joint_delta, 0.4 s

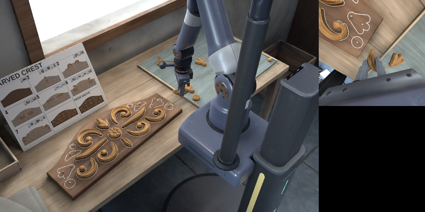R joints 10 43 119 -1 19 -65, 358 -52 83, 0 -1 -100, 83 -56 0, 23. Torso joints 572. Base. Camera -435 801 1136, 53 -48 -70, -67 -74 0

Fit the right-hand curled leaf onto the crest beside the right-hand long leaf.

R406513452508535924477 B500500500
